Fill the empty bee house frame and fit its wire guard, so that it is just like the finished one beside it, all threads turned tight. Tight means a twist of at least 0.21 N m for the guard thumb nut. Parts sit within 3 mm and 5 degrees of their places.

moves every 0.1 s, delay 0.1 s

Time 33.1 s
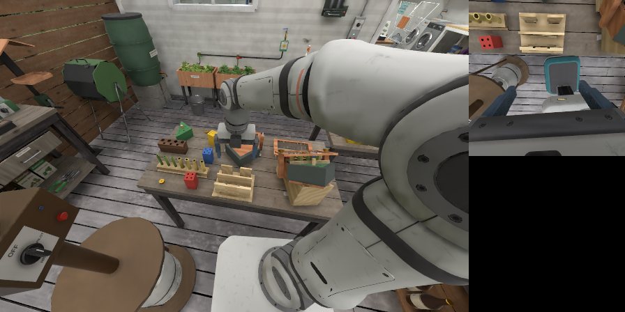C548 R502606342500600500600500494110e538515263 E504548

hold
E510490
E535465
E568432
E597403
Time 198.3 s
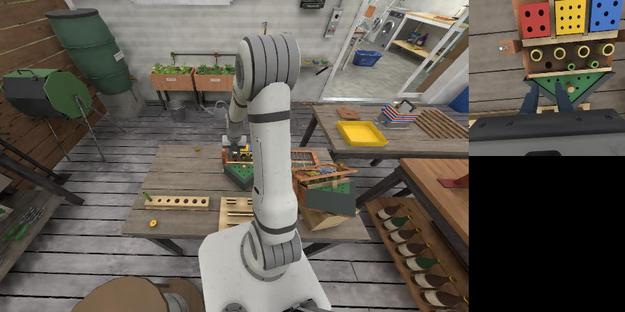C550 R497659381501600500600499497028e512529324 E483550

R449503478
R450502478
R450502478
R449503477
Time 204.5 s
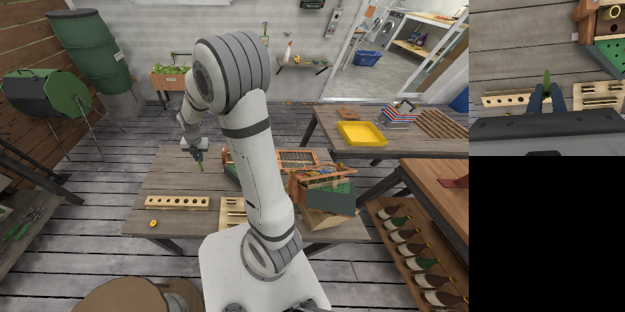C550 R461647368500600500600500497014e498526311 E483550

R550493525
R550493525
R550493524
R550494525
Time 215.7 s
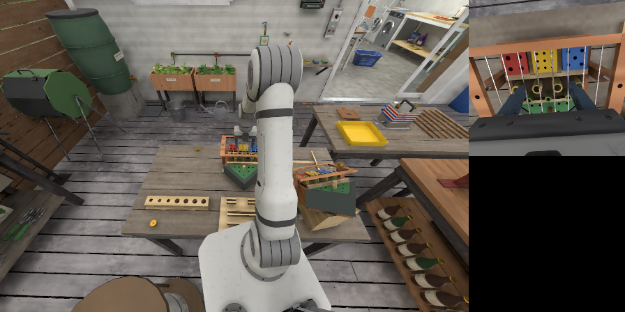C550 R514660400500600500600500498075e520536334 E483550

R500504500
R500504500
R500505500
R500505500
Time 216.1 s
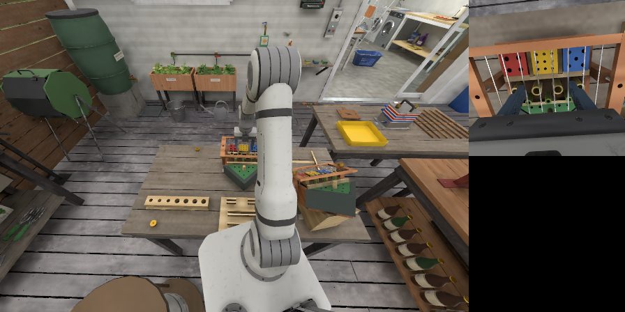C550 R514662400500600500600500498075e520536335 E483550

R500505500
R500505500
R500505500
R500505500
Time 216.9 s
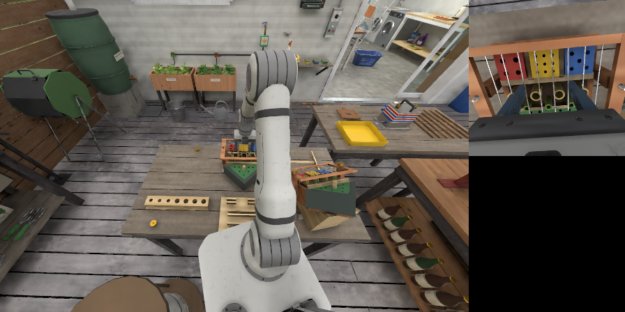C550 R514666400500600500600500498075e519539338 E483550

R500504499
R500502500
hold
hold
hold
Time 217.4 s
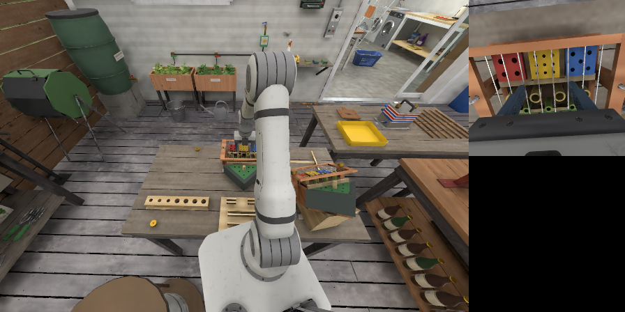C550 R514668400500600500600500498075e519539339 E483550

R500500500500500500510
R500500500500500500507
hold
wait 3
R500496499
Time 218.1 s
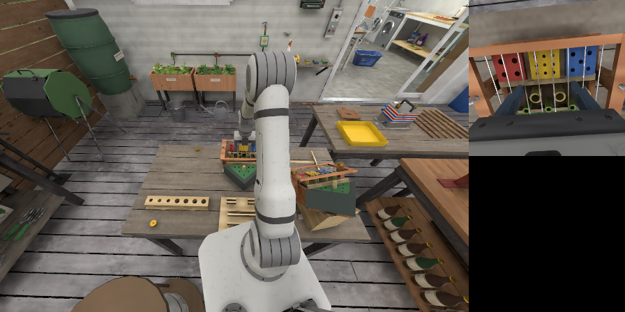C550 R514668400500600500600500498082e519539339 E483550

R499489499
R495482495500499500495
R487478489500497500500
R476481480500495500500
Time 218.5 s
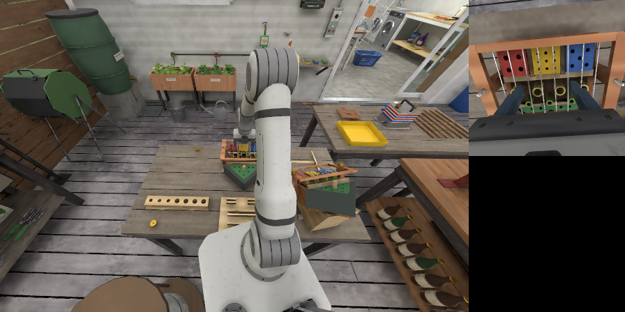C550 R512663399500600500600500499080e519537336 E483550

R466491471500492500495
R460498466500491500500
R458501465500491500495
R458501465500491500500
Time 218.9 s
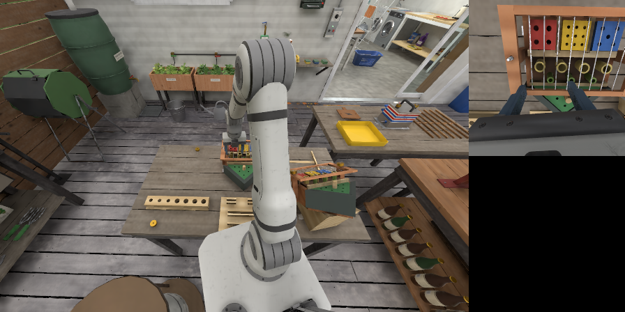C550 R495659385501600500599499511067e511531326 E483550

R458503465500491500495
R458505465499491501500
R458507465499491501495
R459509466500491500500
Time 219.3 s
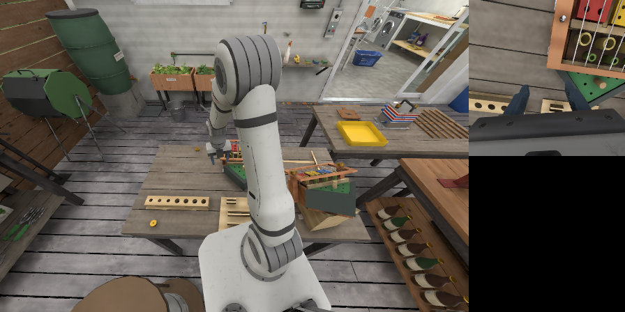C550 R480661372501600500597499523058e505529321 E483550

R459512466500491500495
R459514466500491501500
R460514466499491501495
R460513466499491500500
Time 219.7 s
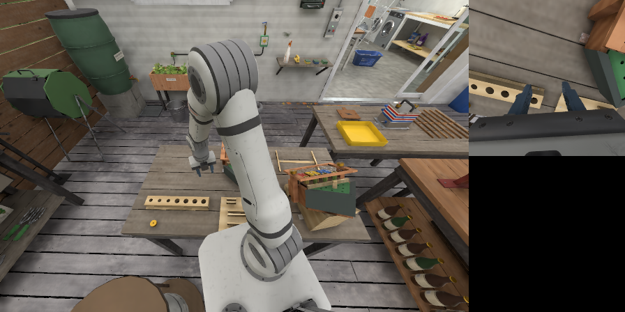C550 R463666357501600501593499536048e495530316 E483550

R459513467500491500496
R459514467500491501500
R459514466499491501500
R459514466499491501500
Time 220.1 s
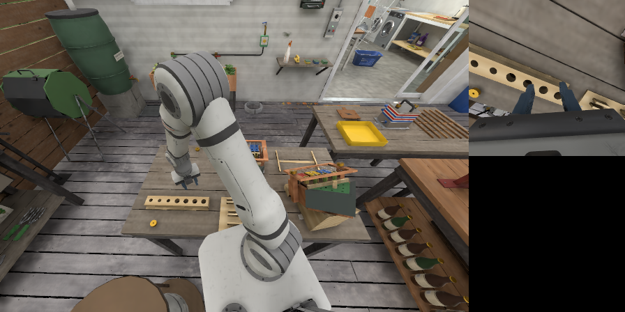C550 R445672343501600501588499548043e483533312 E483550

R459514466500491500500
R460513466500492500500
R460513466500491501500
R460514466499491501500
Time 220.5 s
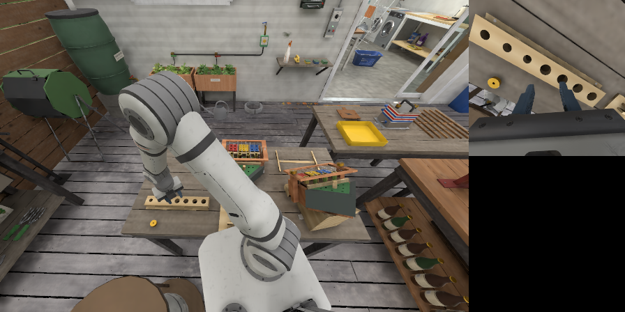C550 R428678329501600501581499559043e470538306 E483550

R460516467499491500500
R461517468500492500500
R463518470500492501500
R471516475500494501500
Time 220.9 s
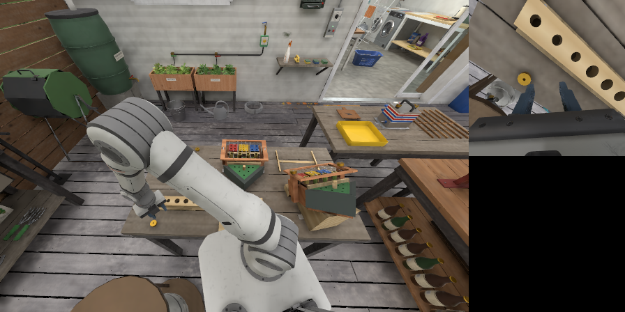C550 R411685315501600501573499569043e458546299 E483550

R480512483499496501500
R489507491
R496503497500499500500
hold
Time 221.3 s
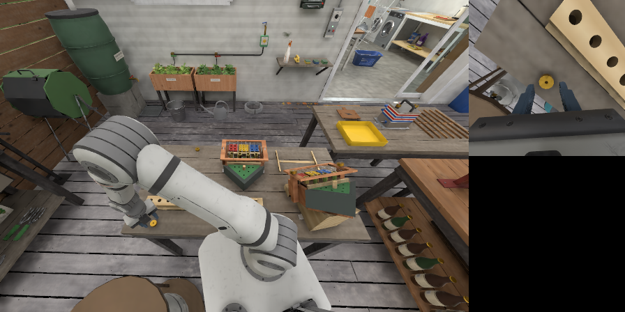C550 R404689308500600500569500572043e451552295 E483550

R500499500
hold
R500504500
R500512500
R500518500500499500500
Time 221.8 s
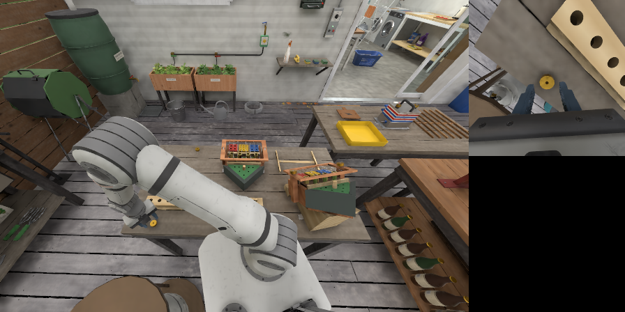C550 R403690308501600500569499573043e450552295 E483550

R500519500
R500514500
R500507500
hold
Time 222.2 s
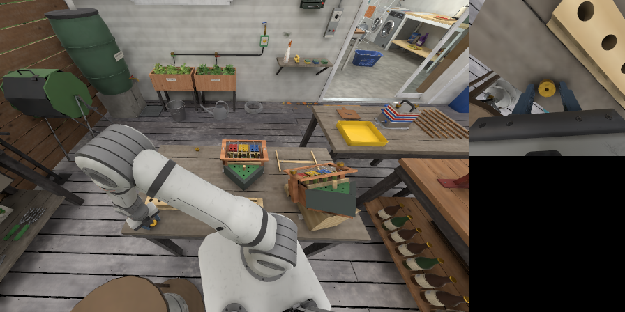C550 R404697308501600500568499573043e447557296 E483550

hold
R500500500500500500480
hold
hold
hold
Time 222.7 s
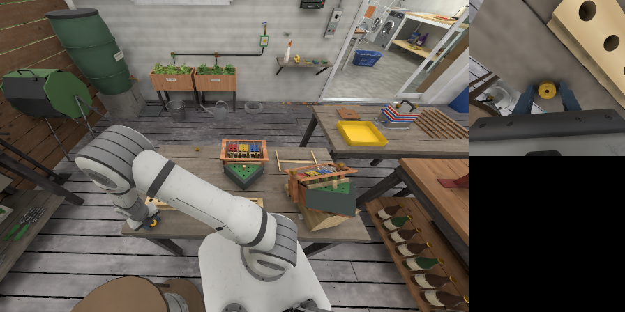C550 R404697308501600500568499573040e446558296 E483550

hold
hold
hold
R500499500500500500491
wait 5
R501492500
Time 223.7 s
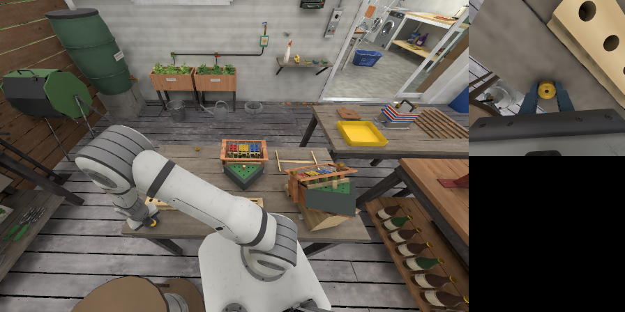C550 R403697308501600500568499573029e447557296 E483550

R502484502
R508474509500497500500
R515469517500493500500
R524472527500490500500
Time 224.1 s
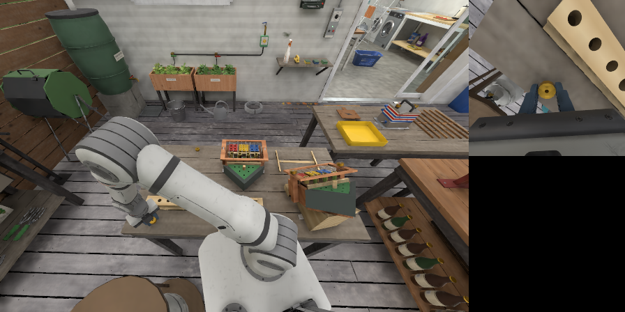C550 R406690311500600500566499575029e450553296 E483550

R530479534500487500500
R533483539500485500500
R534483540500485500500
R535484539500485500500
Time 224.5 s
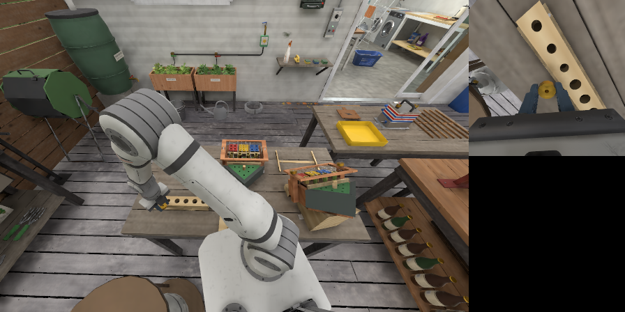C550 R418681325500600500550500587029e461544303 E483550

R535484539500484499500
R534484539501484499500
R534483539501485500500
R534484539500485500500
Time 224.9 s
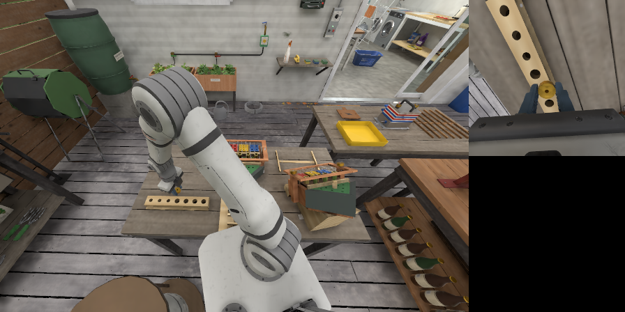C550 R433674342500600500529500596029e473538311 E483550

R534484540500485499500
R534484540501485499500
R534483539501484500500
R535483538500484500500
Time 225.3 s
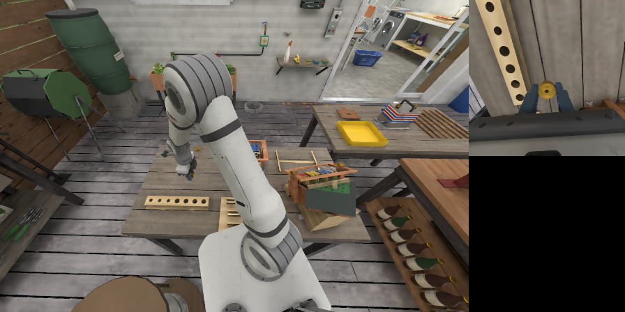C550 R448667359500600500507500600029e484535317 E483550

R535484539500485499500
R534484540501485499500
R534484539501485500500
R534483539500485500500
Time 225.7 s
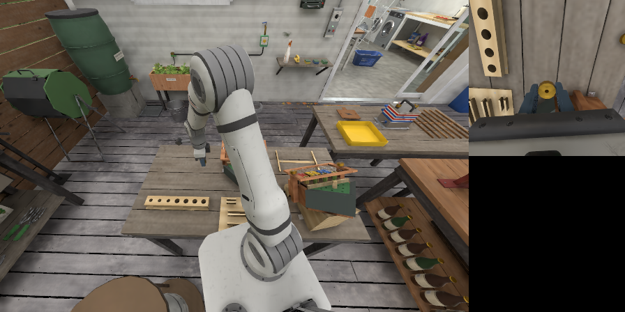C550 R462660375500600500485500599029e494533322 E483550

R534484539500485500500
R534484539500485499500
R533486537501485499500
R528495531501487500500
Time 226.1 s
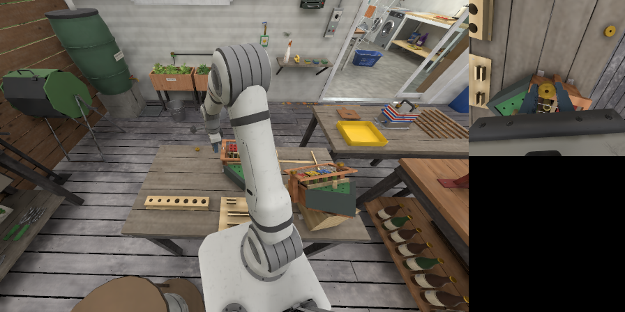C550 R477653392500600499463501593029e502533327 E483550

R521505524500490500500
R512512514
R505515506501498500500
R501510501501499500500
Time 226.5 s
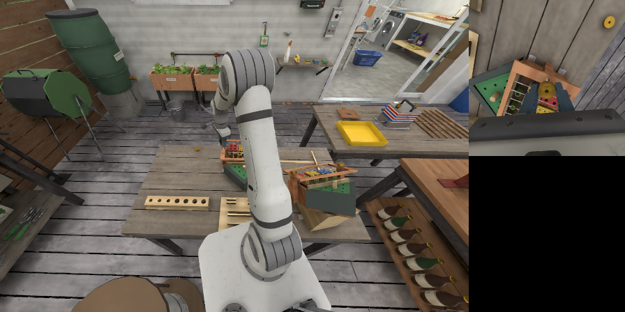C550 R484656400500600499453501588029e506537333 E483550

hold
hold
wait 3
R500500500
R501502500
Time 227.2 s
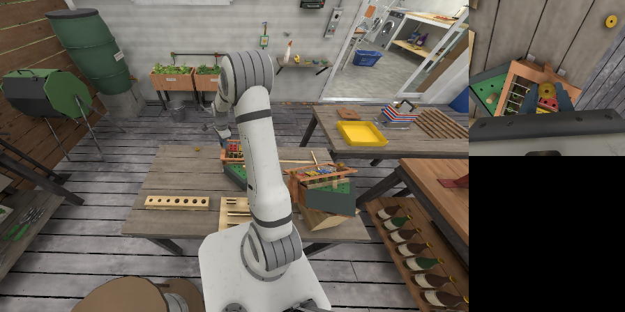C550 R484658401500600500452500588029e506538334 E483550

R501503500
R500504500
R500505500
R500505500
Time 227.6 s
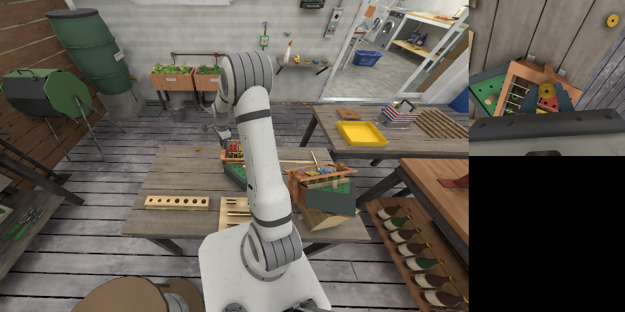C550 R484659401500600500452500588029e506538335 E483550

R500505500
R500505500
R500505500
R500505500
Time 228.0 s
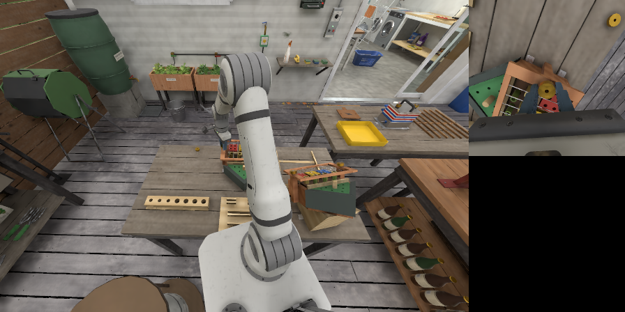C550 R484662401500600500452500588029e505539336 E483550

R500504500
R500504500
hold
hold
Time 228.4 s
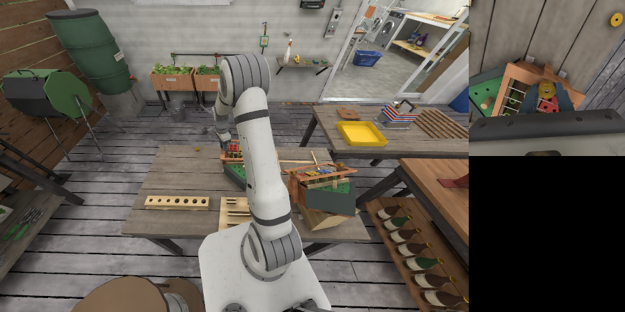C550 R484663401500600500452500588029e505540337 E483550

R500500500
hold
hold
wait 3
R500500500500522500505
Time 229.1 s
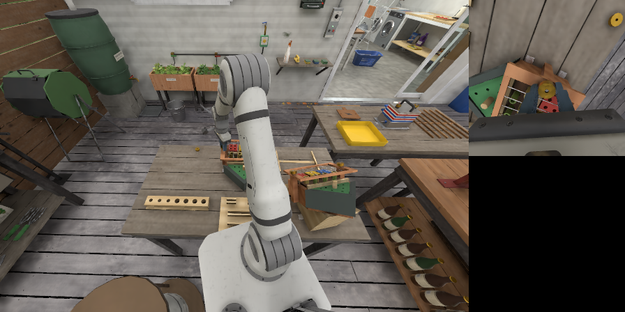C550 R484663401500600500452500588029e505540337 E483550

R500500500500543500500
R500500500500552500500
R500500500500553500500
R500500500500554500500
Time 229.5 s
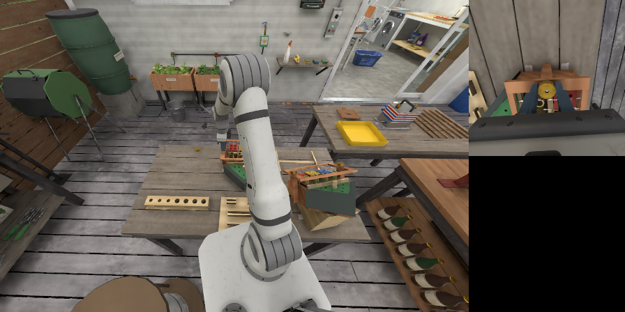C550 R484663401500600500509500600029e505540337 E483550

R500500500500553500500
R500500500500553500500
R500500500500553500500
R500500500500553500500
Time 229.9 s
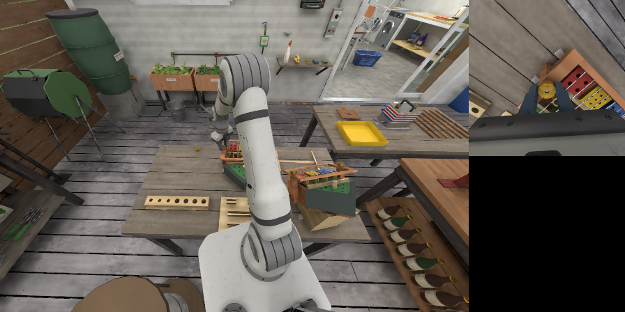C550 R484663401500600500576500564030e505540337 E483550

R500500500500554500500
R501500500500554500500
R501500500500553500500
R501500500500553500500
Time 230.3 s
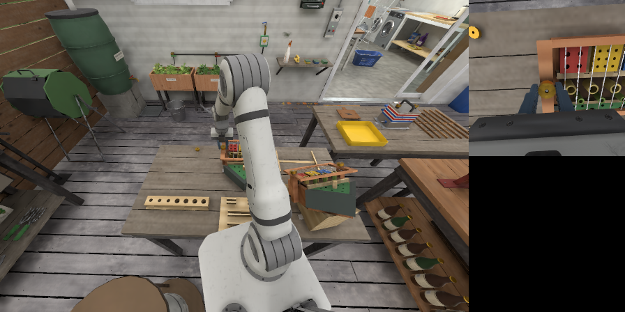C550 R484663401500600500600500492030e505540337 E483550

R501500500500553500500
R501500500500553500500
R501500500500554500500
R501500500500554500500
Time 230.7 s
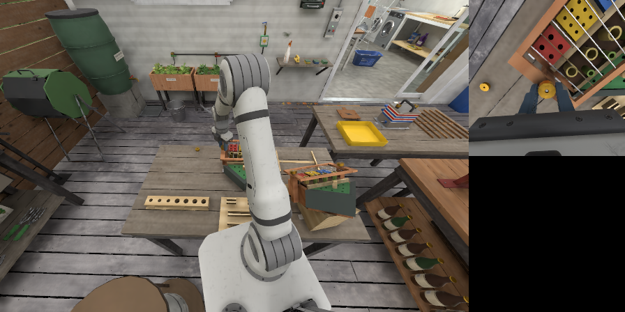C550 R484663401500600500566500424030e505540337 E483550

R501500500500553500500
R501500500500553500500
R501500500500553500500
R501500500500553500500
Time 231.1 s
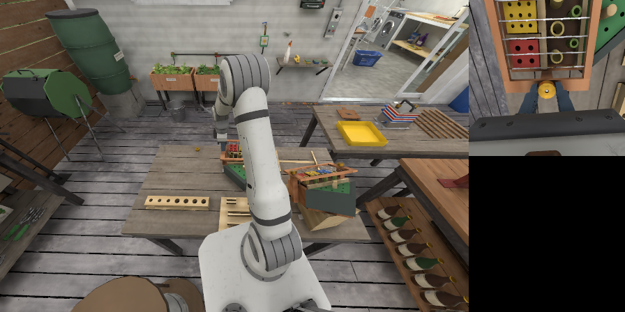C550 R484663401500600500484500401030e505540337 E483550

R501500500500554500500
R501500500500554500500
R501500500500550500500
R501500500500531500500
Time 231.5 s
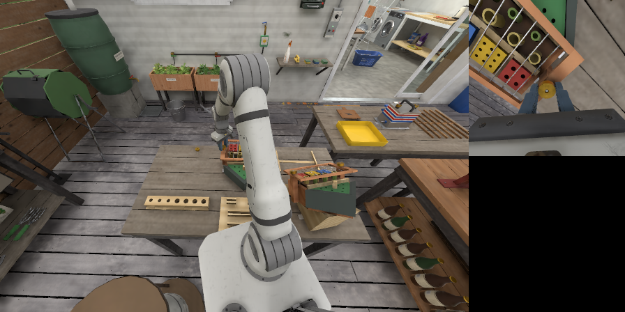C550 R484663401500600500425500434030e505540337 E483550

R501500500500512500500
hold
hold
R501500500500476500510
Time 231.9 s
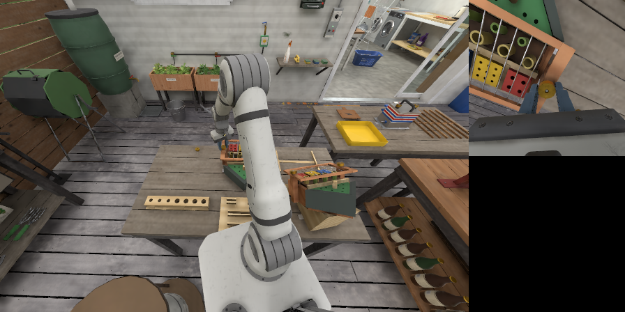C550 R484663401500600500414500449030e505540337 E483550

R501500500500453500508
R501500500500443500500
R500500500500442500500
R500500500500443500500
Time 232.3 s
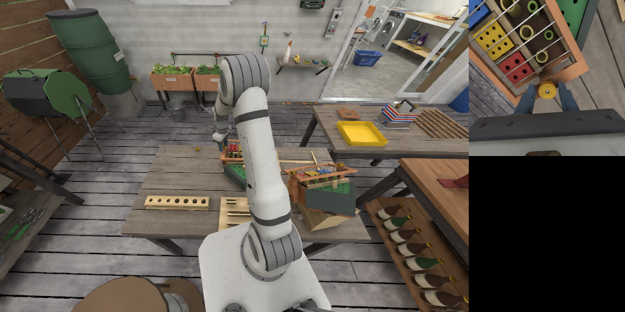C550 R484663401500600500461500408038e505540337 E483550

R500500500500443500500
R500500500500443500500
R500500500500443500500
R500499499500443500500
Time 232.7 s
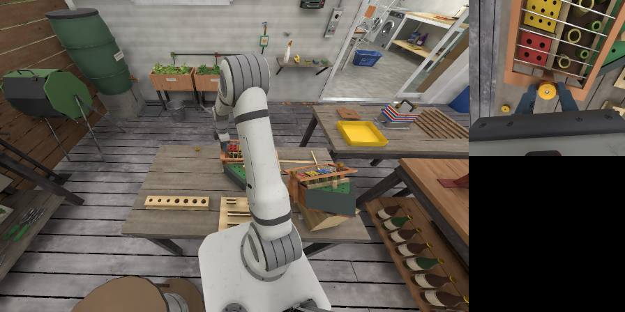C550 R484663401500600500542500409038e505540337 E483550

R500499500500443500500
R500500500500443500500
R500500500500443500500
R500500500500443500500
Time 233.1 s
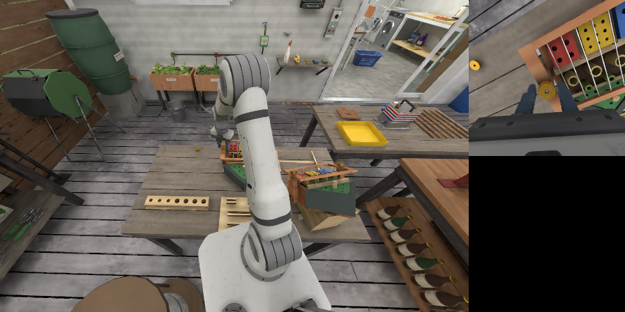C550 R484663401500600500596500470038e505540337 E483550

R500499500500443500500
R500500500500443500500
R500500500500443500500
R500500499500443500500
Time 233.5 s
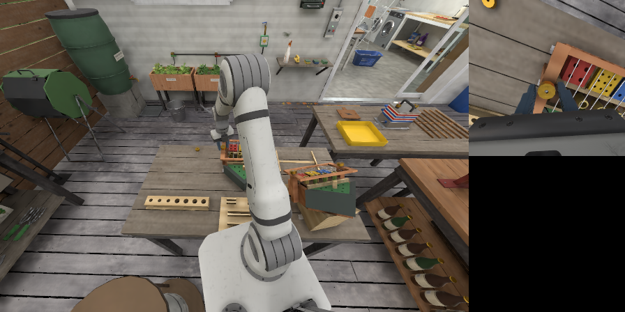C550 R484663401500600500586500551038e505540337 E483550

R500500499501442500500
R500500500501442500500
R500499500500443499500
R500499500500443499500
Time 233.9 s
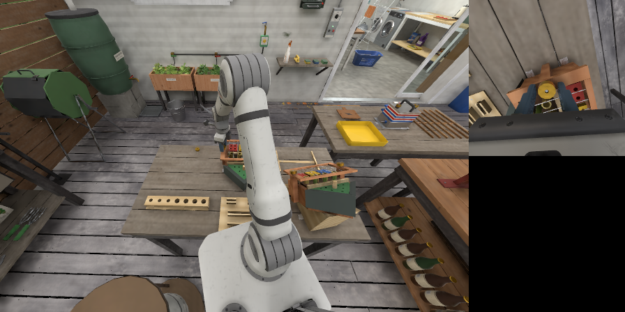C550 R484663401500600500519500598038e505540337 E483550

R500500500500443500500
R501500500500443500500
R501500500500443500500
R500500500500443500500
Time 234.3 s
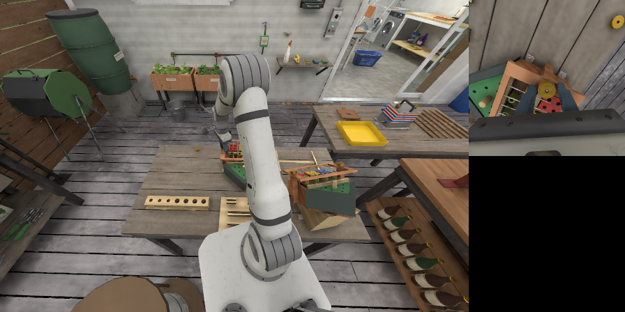C550 R484663401500600500440500580038e505540337 E483550

R500500500500443500500
R500499500500443500500
R500499500500451500488
R500500500500489500500
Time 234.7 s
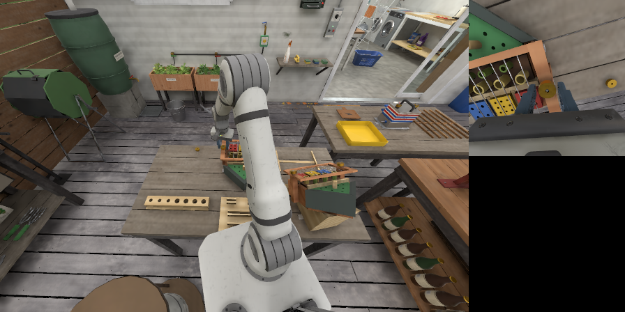C550 R484663401500600500401500511038e505540337 E483550

R500500499500531500500
R500500499500553500500
R501500500500557500500
R500500500500557500500
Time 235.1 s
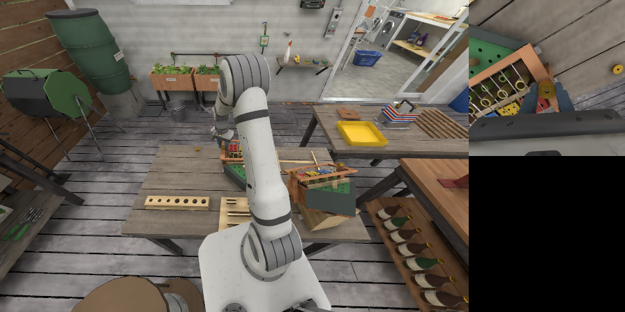C550 R484663401500600500414500551029e505540337 E483550

R500500500500557500495
R500500500500557500500
R500500500500557500500
R500500500500557500500
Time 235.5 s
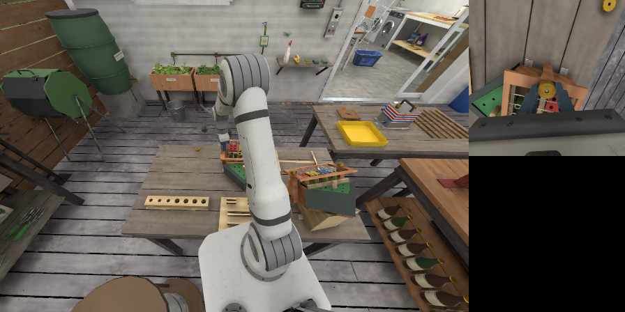C550 R484663401500600500480500598029e505540337 E483550

R500500500500557500500
R500500500500557500500
R500500500500557500500
R500500500500558500500
